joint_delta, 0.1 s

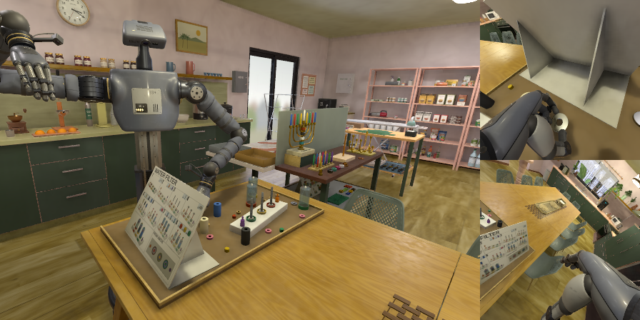R joints 103 76 -68 117 100 -83 14, 445 -297 1325, 0 0 -100, 87 50 0, 96, tips 15 -12 123, 21 106 124, 4 106 125, -13 107 122, -28 104 102. L joints -4 50 -47 111 27 -32 44, 322 144 813, -19 -36 -92, -96 28 9, 19, tips 17 -23 107, 17 -70 107, 6 -44 65, -10 -42 58, -22 -40 53. Torso joints 839. Base. Camera 1365 -48 1361, -89 36 -27, 37 93 3

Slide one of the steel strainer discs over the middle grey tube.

R500500500500500500500500 L526580497539578513480497t499498499i500503499m500500501r500500501l500500501 B500500500
